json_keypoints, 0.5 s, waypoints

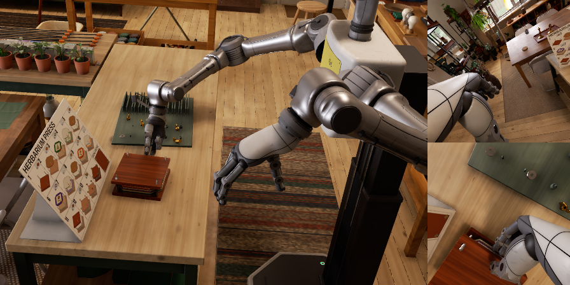R 692 -115 68, 13 87 -48, -7 -47 -88, 20, tips 16 34 133, 25 70 136, 7 71 137, -11 47 60. L 404 615 513, 0 -1 -100, -97 -26 0, 104, tips 9 10 133, 25 -112 135, 6 -113 135, -11 -113 131. Base. Camera 507 1358 1107, -3 -83 -55, -100 0 6
{"right": {"points": [676.7, -219.0, 125.4, 693.4, -105.2, 85.8, 690.6, -124.1, 50.6], "thumb": [15.9, 34.2, 133.5], "index": [25.1, 69.6, 136.0], "middle": [6.8, 71.4, 136.7], "ring": [-10.8, 47.0, 60.3]}, "left": {"points": [404.1, 615.4, 632.9, 344.1, 598.6, 513.1, 463.5, 631.0, 512.8], "thumb": [8.8, 9.9, 133.1], "index": [24.9, -112.4, 134.9], "middle": [6.5, -112.6, 135.3], "ring": [-11.4, -113.2, 131.3]}, "base": [0.0, 0.0, 0.000]}

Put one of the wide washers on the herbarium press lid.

{"right": {"points": [674.8, -235.2, 173.2, 691.5, -122.0, 132.4, 688.9, -139.7, 99.5], "thumb": [16.0, 34.6, 134.4], "index": [25.1, 67.7, 135.8], "middle": [6.8, 67.1, 135.6], "ring": [-10.8, 43.8, 70.4]}, "left": {"points": [403.3, 615.4, 633.2, 343.5, 598.7, 513.3, 462.9, 631.0, 513.0]}, "base": [0.2, -0.1, 0.000]}
